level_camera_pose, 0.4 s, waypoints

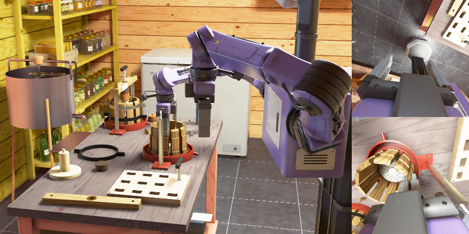R -41 589 1779, 0 100 0, -19 0 -98, 10. L 69 371 1169, 0 100 0, -1 0 100, 94. Base. Camera 712, 0 28 96, 100 0 0
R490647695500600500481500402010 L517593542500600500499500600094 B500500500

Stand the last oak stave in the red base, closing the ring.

R490649695500600500481500402000
